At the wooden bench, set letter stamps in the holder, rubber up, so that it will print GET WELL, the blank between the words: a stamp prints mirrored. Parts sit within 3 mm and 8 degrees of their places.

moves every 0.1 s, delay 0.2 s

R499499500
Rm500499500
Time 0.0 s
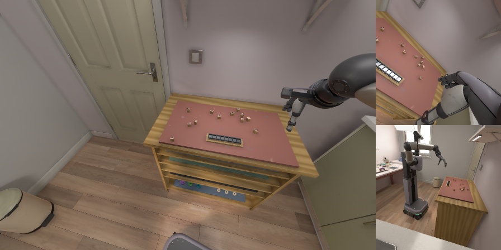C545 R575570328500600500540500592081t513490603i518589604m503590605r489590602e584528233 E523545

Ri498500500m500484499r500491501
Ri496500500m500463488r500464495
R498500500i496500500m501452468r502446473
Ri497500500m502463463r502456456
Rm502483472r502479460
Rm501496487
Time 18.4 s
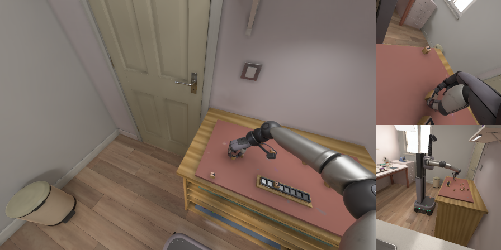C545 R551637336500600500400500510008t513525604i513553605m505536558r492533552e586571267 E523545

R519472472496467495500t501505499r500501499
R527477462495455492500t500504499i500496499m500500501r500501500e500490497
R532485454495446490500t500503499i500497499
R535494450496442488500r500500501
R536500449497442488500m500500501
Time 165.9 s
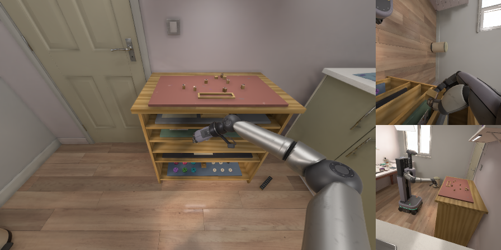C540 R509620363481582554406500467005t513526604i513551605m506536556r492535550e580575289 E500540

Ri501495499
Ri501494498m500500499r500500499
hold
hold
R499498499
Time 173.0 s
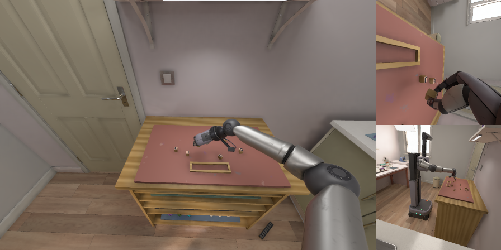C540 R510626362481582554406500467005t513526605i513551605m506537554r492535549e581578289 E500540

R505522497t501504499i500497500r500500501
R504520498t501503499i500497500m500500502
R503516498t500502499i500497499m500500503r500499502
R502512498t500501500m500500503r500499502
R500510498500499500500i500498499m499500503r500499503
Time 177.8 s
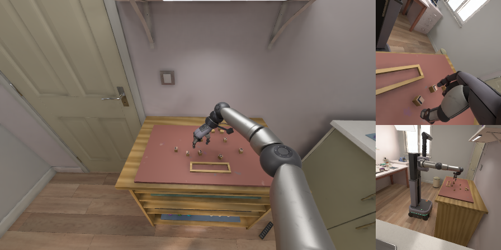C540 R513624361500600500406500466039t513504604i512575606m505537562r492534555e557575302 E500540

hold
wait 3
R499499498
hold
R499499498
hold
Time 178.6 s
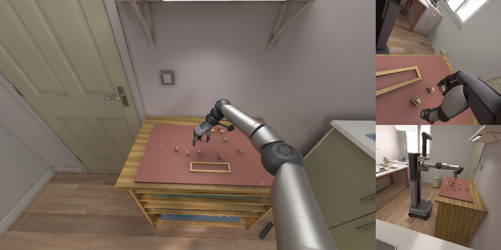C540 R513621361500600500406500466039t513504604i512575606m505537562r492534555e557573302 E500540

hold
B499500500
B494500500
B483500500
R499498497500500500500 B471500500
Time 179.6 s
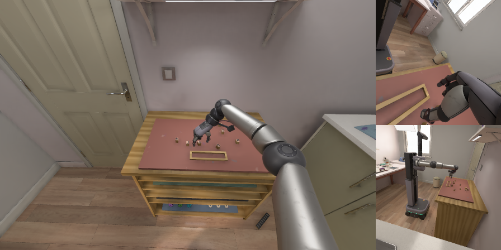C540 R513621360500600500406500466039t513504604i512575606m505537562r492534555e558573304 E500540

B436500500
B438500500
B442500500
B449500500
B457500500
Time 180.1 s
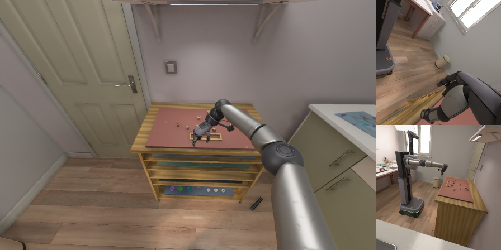C540 R513621360500600500406500466039t513504604i512575606m505537562r492534555e557573305 E500540

B467500500
B477500500
B489500500
hold
hold
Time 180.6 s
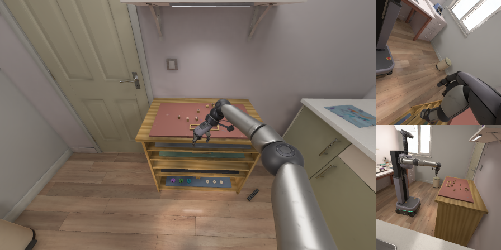C540 R513621361500600500406500466039t513504604i512575606m505537562r492534555e557573303 E500540

hold
hold
hold
hold
hold
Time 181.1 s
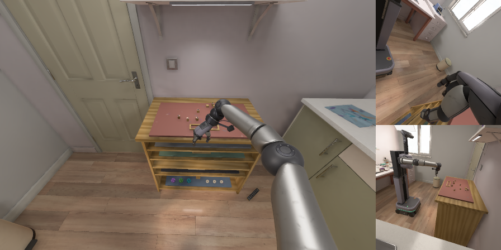C540 R513621360500600500406500466039t513504604i512575606m505537562r492534555e557573302 E500540

hold
R499501499
R499505499e500506500
R499511499e500512500
R499517499e500518500
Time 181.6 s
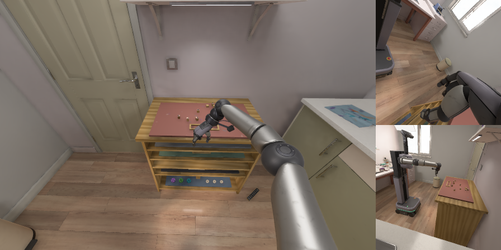C540 R513621360500600500406500466039t513504604i512575606m505537562r492534555e557573301 E500540

R499523499e500522500
R499527499e500525500
R499527499e500526500
R499525499e500525500
R499521499e500522500
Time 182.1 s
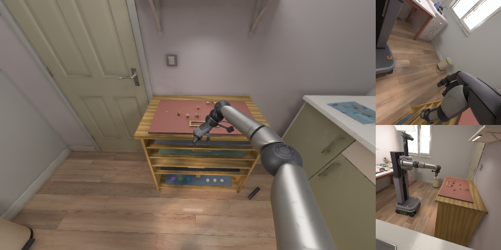C540 R513623360500600500406500466039t513504604i512575606m505537562r492534555e557573302 E500540

R499520499e500521500
R499520499e500521500
R499519499e500521500
R500520499e500521500
R500523499e500524500
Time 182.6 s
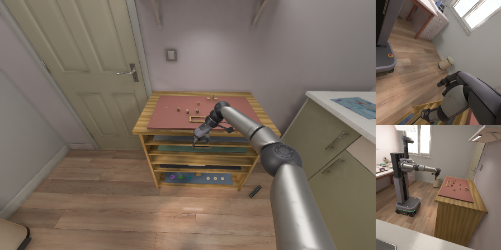C540 R513624360500600500406500466039t513504604i512575606m505537562r492534555e557574302 E500540

R499525499e500527500
R499527499e500528500
R499525499e500527500
R499526499e500526500
R499524499e500525500
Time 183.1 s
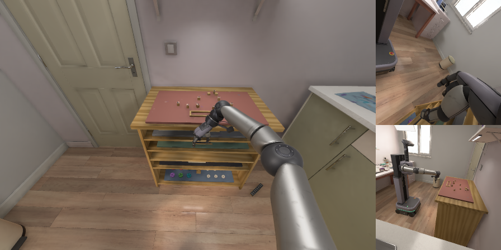C540 R513623360500600500406500466039t513504604i512575606m505537562r492534555e557573302 E500540

R499524499e500525500
R499524499e500525500
R499523499e500525500
R500524499e500525500
R500526499e500527500
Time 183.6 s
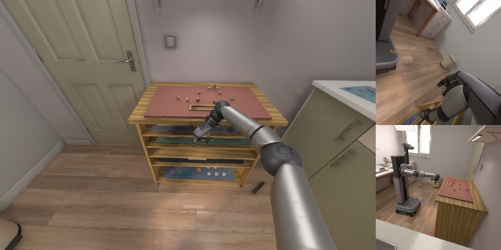C540 R513623360500600500406500466039t513504604i512575606m505537562r492534555e557573302 E500540

R499527499e500528500
R499524499e500527500
R499519499e500523500
R499512499e500516500
hold
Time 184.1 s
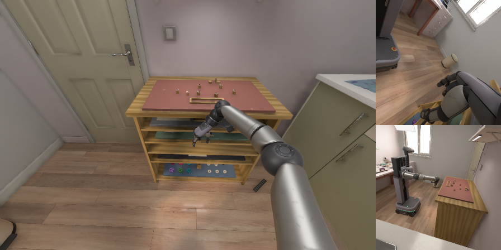C540 R513622360500600500406500466039t513504604i512575606m505537562r492534555e557572302 E500540

hold
hold
R500501499
R502504497
R505509494499500500500
R509514490498501499500
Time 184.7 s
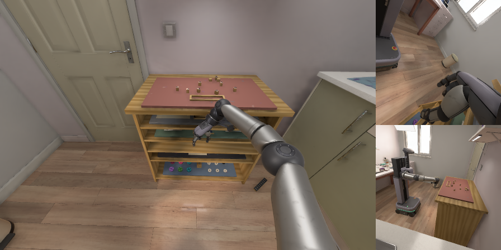C540 R513621360500600500406500466039t513504604i512575606m505537562r492534555e557573302 E500540

R513520486
R516525483497501499500
R519529479497501499500
R520533476496501499500
R522536473496501499500
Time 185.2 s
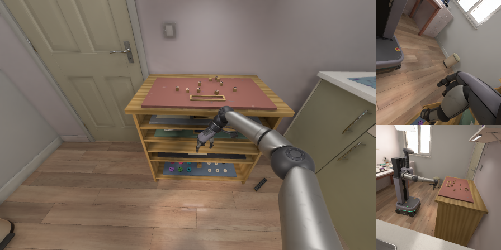C540 R518629355501600497406500467039t513504604i512575606m505537562r492534555e563575299 E500540

R522540470495502499500
R523542467495502499500e527516483
R522545464494502499500e526519481
R521546461494502498500
R520548458494502498500
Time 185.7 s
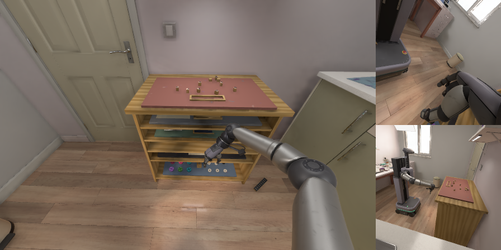C540 R527645343502600491405499469039t513504604i512575606m505537562r492534555e574580294 E500540

R519548456494502498500
R517549453494502498500
R515550451493502498500
R512550448493502498500
R509550446493502498500
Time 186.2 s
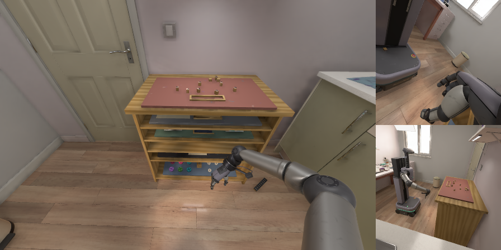C540 R535666325504598482404499472039t513504604i512575606m505537562r492534555e583587286 E500540

R506549444493502498500e510521483
R503548443493502498500
R500547441493503498500
R497546440493503498500
R493545438493503498500
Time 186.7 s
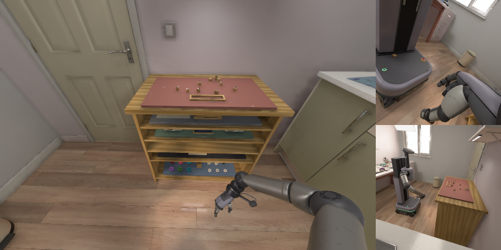C540 R539687302506596471403499475039t513504604i512575606m505537562r492534555e588595279 E500540

R490543438493502499500
R487541437493502498500
R485540437493502498500e492529490
R482538438494502498500
R481536438494502498500
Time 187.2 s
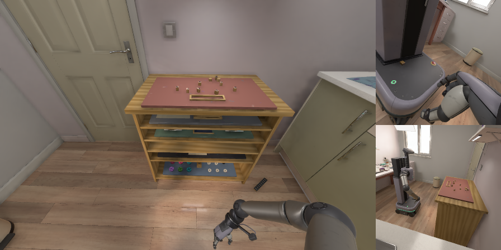C540 R535706275507592461402499479039t513504604i512575606m505537562r492534555e587604275 E500540

R478533440494502499500
R477531441494502499500
R476529443495502499500
R475527445495502498500
R475524447495502498500
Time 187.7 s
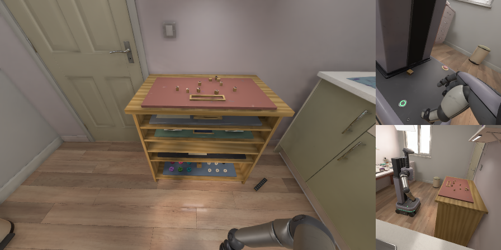C540 R526720250508588453402499482039t513504604i512575606m505537562r492534555e581617272 E500540

R475522451495502499500
R476520455496502499500
R478517459497501499500
R480514464497501499500
R483512470
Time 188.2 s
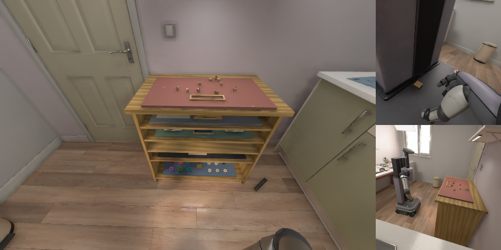C540 R516730228508584446401500484039t513504604i512575606m505537562r492534555e572630266 E500540

R486509478498501499500
R490506484
R494503491
hold
hold
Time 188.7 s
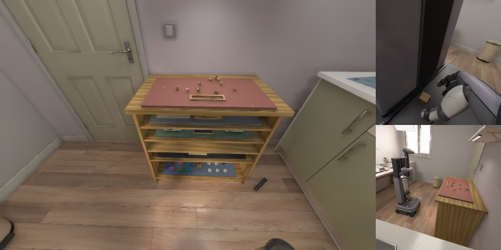C540 R510735218509582444401500485039t513504604i512575606m505537562r492534555e565637261 E500540

hold
hold
hold
R500500501
R501500502
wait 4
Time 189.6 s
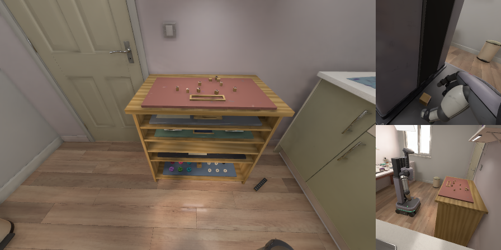C540 R510735217509582444401500486039t513504604i512575606m505537562r492534555e565637261 E500540

R499506497t500509501i500493500
R499512494500501500500t500513501i500490500
R499516492t500512500i500490499
R500517492t500508500i500489500
R500514493500501500500t500508500i500488500
R500510495i500492500
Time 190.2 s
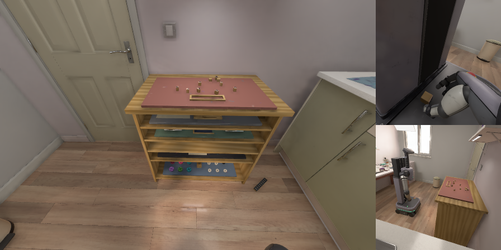C540 R510738216508582444401500486025t513514605i512566605m505537562r492534555e563639258 E500540

R500506497t500504499i501495499m500500499r500500499
Rt500503500i500497500m500499500r500499500
Rt500502499i500497499r500499500
Rt501506499i501493499m500500498r500500498
Rt500501500i500499500m500501500r500501500
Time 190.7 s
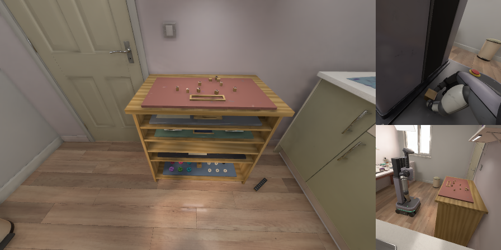C540 R510742214507582443401500487011t513522604i513555605m505537562r492534555e560642253 E500540

Rt500505499i500495499m500500499r500501499
Rt500506498i500494498m500500498r500500498
Rt500507498i501493498
Rm500500497
Rm500500497r500500498
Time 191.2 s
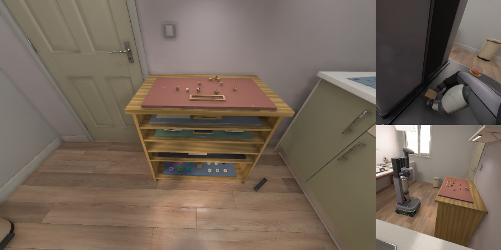C540 R510742214507582443401500487008t513524604i513553605m505536561r492534554e560642253 E500540

Rr500500498
Rm500500497r500500498
R499498501
R499494502t501507499r500501498
R499489503
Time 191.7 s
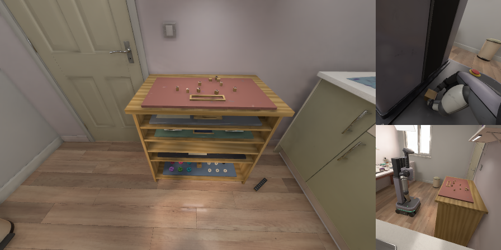C540 R510742214507582443401500487008t512524604i513552605m505537556r492534550e560642253 E500540

R500483504e512490511
R499478505
R499475507
R499475507t501505499i501495499m500501500r500501500
R499475506t501504499i501496499
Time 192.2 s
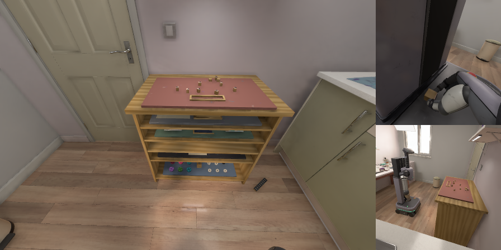C540 R510737216508582444401500487008t513524604i513553605m505537555r492535549e564639257 E500540

R499478505t500503499i500497499m500500501r500500501
R499482504m500500502r500499502
R499488503t500503499
Rt501505499i501495499
R500497501t501506499i501494499
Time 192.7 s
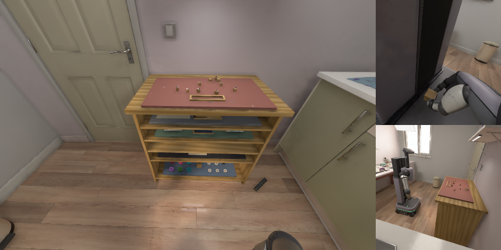C540 R509728218507582444401500487009t513524604i513553605m505537556r492535550e568633265 E500540

Rm500500499r500501499
Ri501493498m500500498
Ri500494499r500501498
R500500501t500503499i500496499r500500499
R504498508501499501500i500497499m500500501r500499501
R508496516502498501500t500502499i500498499m500500503r500499502
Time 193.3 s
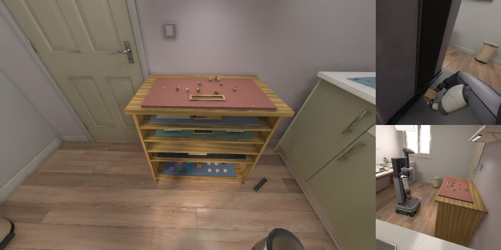C540 R509726218507582443401500487008t513524604i513553605m506537555r492535549e568632267 E500540

R514492528503497503500t500502500r500499503
R519489538505496504500t500503500m500500503
R525485549506495505500t500506499i501494499m500500501r500500501
R529483556507493505500t500507498m500500499r500501499
R531480563508492506500t500505499m500500498
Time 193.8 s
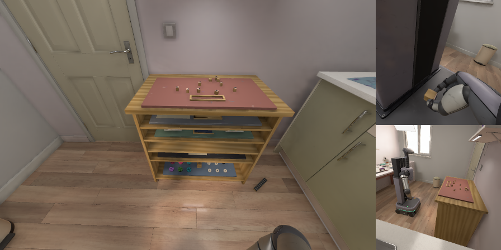C540 R514724226507584447401498484009t513523605i513553605m506537558r492534551e572628269 E500540

R532477568510492507500t500504499i500496499e525470505
R532473572511491508500t500502500e524470503
R532470574511490508500i500497499m500500501r500499501e520471503
R530467576512490508500i500498499m500500502
R528464576512489509500t500502499m500500503r500499502
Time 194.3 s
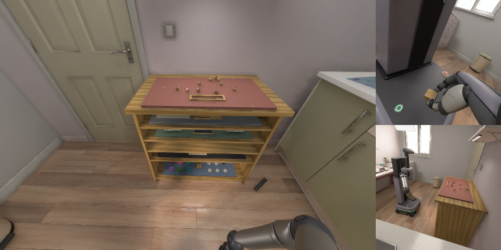C540 R526716253504591459404491473009t513524604i513553605m506537556r492535551e583616271 E500540

R525461575513489509500
R522457574513489510500i500498500r500500502
R517454572514488510500t501504499i501497499
R513452569514488510500t501507499i501493499m500500499r500500499e501481510
R507450565514488510500m500500498r500500498e499483510
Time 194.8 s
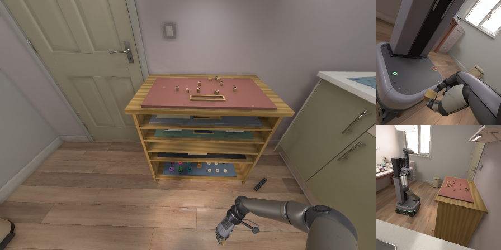C540 R538701285496597476411486456009t513523604i513553605m506537559r492534553e588604274 E500540

R502448561514488510500i501493498m500500497e497484511
R497445557515488511500t500505499i500495498r500500498e496482513
R492444552515488511500t500504499i500496499r500501498e495483513
R487443547514488510500t500503499i500497499r500501499e494483513
R482442542514488510500i500498499m500500501r500500501e493484513
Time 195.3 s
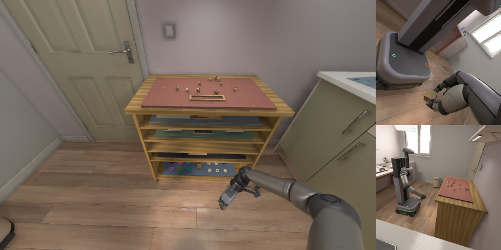C540 R541680313484599495423484438008t513524605i513552605m506537557r492534551e587597279 E500540

R478441537514488510500t500502499i500498499m500500502e493483512
R475441532513489510500t500502500m500500503r500499502e492483512
R472443527512489509500t500504499i500496499e492483510
R469444523512490508500t501507499i501493499m499500500r500501500e491484511
R467446518511491508500i501493498m500500497r500501498
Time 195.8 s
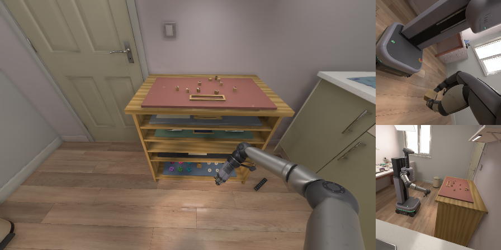C540 R533656332469594511438488423009t513523604i513553605m506537558r492534551e585589284 E500540

R467448514511491508500
R468452511510492507500t500505499i501495499r500500498
R469456509509492506500t500504499i500497499
R471461506507494506500t500503499m500500501r500500501
R474467504506495505500i500498499
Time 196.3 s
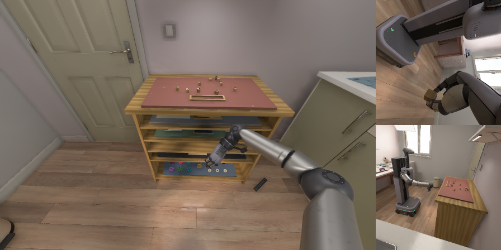C540 R520633340456587520450495414008t513524605i513552605m506537556r492535550e581583288 E500540

R480475502505496504500t500502500i500498500m499500502r500500502
R485482501m499500502r500499502
R491489500502498501500t500505499i501494499r500500501
R496494500501499501500t500504499i501495499m501500500
hold
